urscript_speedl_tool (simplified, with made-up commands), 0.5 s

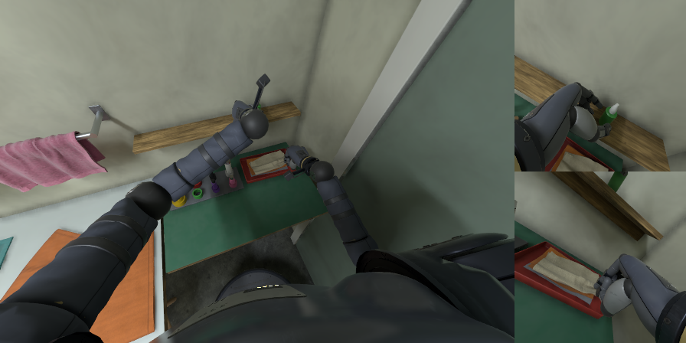R 126 576 479, -19 91 36, -27 -41 87, 0, tips 21 44 80, 18 48 124, 6 44 74, -10 40 66, -23 39 59. L -13 371 551, 42 55 73, 87 0 -50, 21, tips 15 -21 124, 15 -71 125, 6 -43 73, -10 -41 65, -21 -39 58. Base. Camera 652, 0 81 59, 100 0 0

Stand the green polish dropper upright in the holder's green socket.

right: speedl(in_tool([0.000, 0.000, 0.000, 0.00, 0.00, 0.00]), a=5)
right: rq_move(255)
right: set_thumb([0.000, 0.000, 0.000])
right: set_index([0.000, 0.000, 0.000])
right: set_middle([0.000, 0.000, 0.000])
right: set_ring([0.000, 0.000, 0.000])
right: set_little([0.000, 0.000, 0.000])
left: speedl(in_tool([0.014, -0.002, 0.021, 0.00, 0.00, 0.00]), a=5)
left: rq_move(184)
left: set_thumb([0.000, 0.000, 0.000])
left: set_index([0.000, 0.000, 0.000])
left: set_middle([0.000, 0.000, 0.000])
left: set_ring([0.000, 0.000, 0.000])
left: set_little([0.000, 0.000, 0.000])
set_base([0.000, 0.000, 0.000])
